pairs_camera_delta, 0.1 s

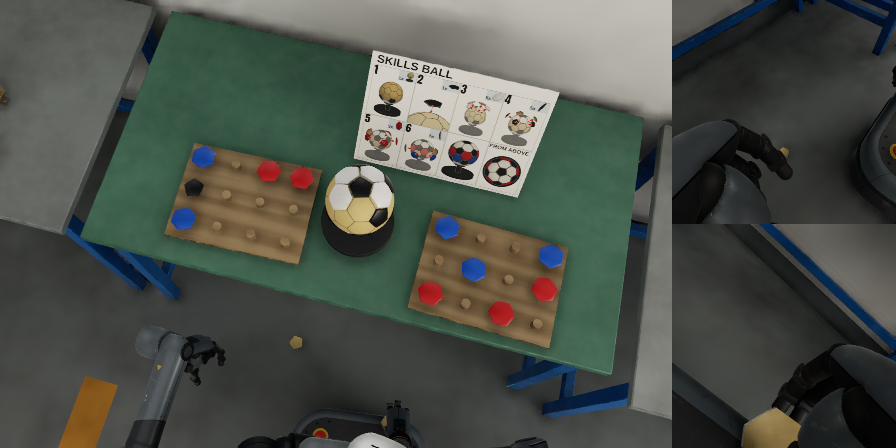R 165 583 1980, 0 32 95, 12 -94 31, 33, tips 17 22 123, 26 72 125, 6 72 124, -13 40 67. L -332 378 1733, 9 79 61, -55 54 -63, 41, tips 17 -7 124, 27 -85 125, 6 -44 75, -13 -40 67. Base. Camera 2334, 0 -33 -95

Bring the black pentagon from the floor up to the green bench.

R: position x=+0 y=+2 z=-4 grip=-1 thumb thumb_x=+0 thumb_y=+0 thumb_z=+0 index index_x=+0 index_y=+0 index_z=+0 middle middle_x=+0 middle_y=+0 middle_z=+0 ring ring_x=+0 ring_y=+0 ring_z=+0 | L: position x=+0 y=+0 z=+0 grip=-1 thumb thumb_x=+0 thumb_y=+0 thumb_z=+0 index index_x=+0 index_y=+0 index_z=+0 middle middle_x=+0 middle_y=+0 middle_z=+0 ring ring_x=+0 ring_y=+0 ring_z=+0 | base forward=+0 left=+0 turn_left=+0.0
